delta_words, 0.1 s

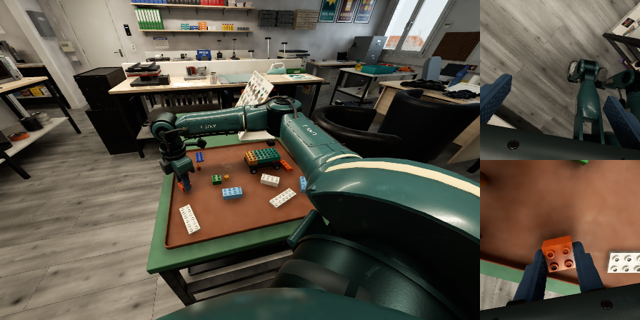R -188 394 386, 1 100 0, 71 0 -71, 30. L -407 270 -142, 0 100 1, 71 0 70, 110. Base. Head -44 37. Camera 1293, 0 60 80, 100 0 0

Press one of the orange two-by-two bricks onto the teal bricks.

R right 24 up 29 away 14 cw 2 close 30 L right 0
